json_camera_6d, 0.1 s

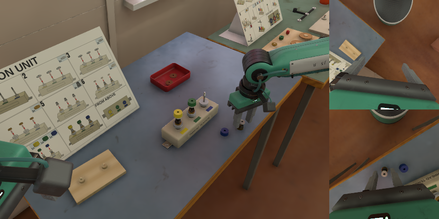R 247 37 821, 3 72 70, -91 31 -29, 38. L -177 157 320, 3 72 69, -24 67 -70, 110. Base. Camera 636, -3 -72 -69
{"right": {"position": [0.247, 0.037, 0.821], "rotation": [0.421, 0.623, -0.659, -0.907, 0.310, -0.285], "gripper": 0.038}, "left": {"position": [-0.177, 0.157, 0.320], "rotation": [0.970, 0.144, -0.198, -0.242, 0.674, -0.697], "gripper": 0.110}, "base": [0.000, 0.000, 0.000]}

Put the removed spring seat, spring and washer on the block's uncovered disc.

{"right": {"position": [0.248, 0.049, 0.833], "rotation": [0.421, 0.624, -0.658, -0.907, 0.310, -0.285], "gripper": 0.038}, "left": {"position": [-0.177, 0.158, 0.320], "rotation": [0.970, 0.145, -0.197, -0.242, 0.674, -0.698], "gripper": 0.110}, "base": [0.000, 0.000, 0.000]}
